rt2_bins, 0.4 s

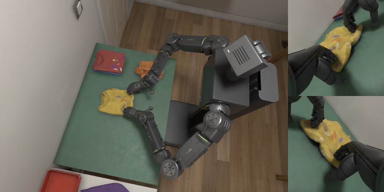R 500 15 24, 7 3 -100, 92 38 8, 44, tips 13 11 104, 18 67 105, 3 67 105, -10 68 102, -23 70 91. L 488 158 23, 8 -4 -100, -93 36 -9, 45, tips 13 -10 104, 17 -68 105, 4 -68 105, -11 -68 102, -23 -69 92. Base. Camera 417 459 1155, 1 -36 -93, -98 -20 7

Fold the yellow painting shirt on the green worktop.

0 128 128 123 128 128 128 115 128 128 128 128 128 128 128 128 128 128 128 128 128 128 128 127 128 123 128 128 128 114 128 128 128 128 128 128 128 128 128 128 128 128 128 128 128 128 128 128
